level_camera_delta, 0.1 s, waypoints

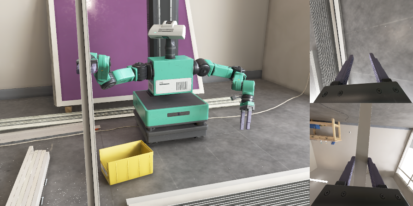R -249 202 986, 16 0 -99, 99 0 16, 38. L 476 614 1405, -15 88 -45, -22 41 88, 50. Camera 791, -1 31 95, 100 2 0

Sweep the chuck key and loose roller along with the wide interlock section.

R500498500499500500492 L500500500500500499500
